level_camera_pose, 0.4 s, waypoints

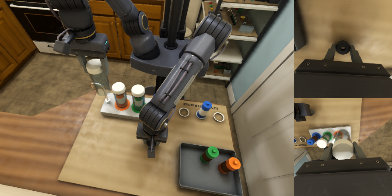R -164 344 361, 0 100 0, -99 0 15, 57. L 24 615 215, 0 100 0, -99 0 16, 42. Base. Camera 660, 1 81 58, 100 -1 0
R459586340500600500401500515057 L506654304500600500401500516042 B500500500

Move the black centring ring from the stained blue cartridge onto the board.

R459586340500600500401500515047 L506659304500600500401500516032
